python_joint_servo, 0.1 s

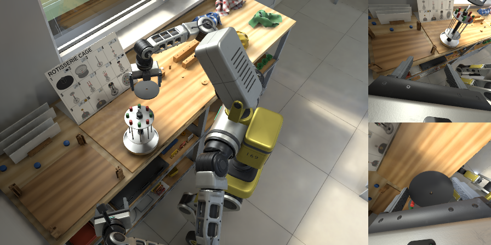R joints 113 20 -100 83 -68 91 -67, 466 -59 276, 0 0 -100, -77 -63 1, 108. L joints -45 59 71 103 122 -88 122, 312 460 252, 53 -62 -57, -76 -65 0, 80. Torso joints 408. Base. Camera -8 722 1276, 19 -55 -81, -91 -42 7
right.servo_j([1.976, 0.343, -1.740, 1.452, -1.187, 1.595, -1.175])
right.gripper.move(0.108)
left.servo_j([-0.793, 1.028, 1.243, 1.789, 2.122, -1.529, 2.125])
left.gripper.move(0.080)
torso.move(0.408)
base.move(0.000, 0.000, 0.000)

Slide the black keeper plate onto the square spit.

right.servo_j([2.012, 0.202, -1.714, 1.296, -1.146, 1.640, -1.055])
right.gripper.move(0.098)
